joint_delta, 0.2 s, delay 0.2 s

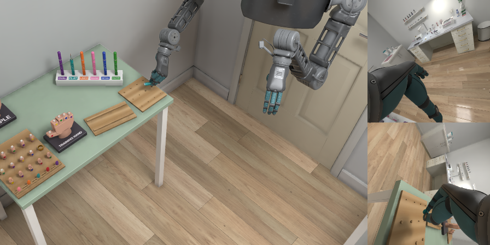R joints -63 9 31 120 64 -19 -86, 188 -496 838, 27 -52 -81, 89 46 0, 1, tips 15 35 125, 16 58 126, 7 44 65, -10 42 57. L joints 25 -9 -37 120 -16 -115 29, 459 -3 1137, 0 0 -100, -100 0 0, 96, tips 15 12 123, 21 -106 124, 4 -106 125, -13 -107 122. Torso joints 466. Base. Camera 1638 -170 2301, -65 -7 -76, -19 98 7

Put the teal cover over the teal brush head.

R503484520520477472529499t501509498i501492498m500501499r500500500
